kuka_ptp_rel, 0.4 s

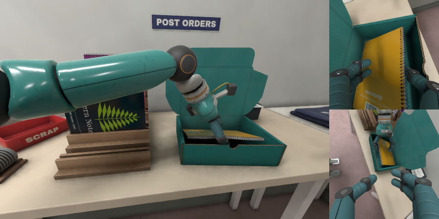R joints 14 72 27 125 97 -83 38, 404 -324 1052, 45 47 -76, 89 -16 43, 30, tips 0 -24 145, 12 23 146, -12 23 146. L joints 72 17 -53 77 59 -62 60, 534 -145 860, 23 -56 -80, -96 -2 -27, 65, tips 0 47 144, 12 -35 147, -12 -35 147. Torso joints 465. Base. Camera 200 4 1053, 93 4 -36, 4 -100 0

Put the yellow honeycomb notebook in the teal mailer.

R: GRIP(30.0)
L: PTP_REL {A1 3.12, A2 -4.82, A3 2.86, A4 -14.82, A5 11.92, A6 -6.16, A7 -6.83}
L: GRIP(87.6)
L: SET_thumb({thumb_x 0.0, thumb_y 3.9, thumb_z 0.5})
L: SET_index({index_x 0.0, index_y -4.7, index_z 0.2})
L: SET_middle({middle_x 0.0, middle_y -4.9, middle_z 0.1})
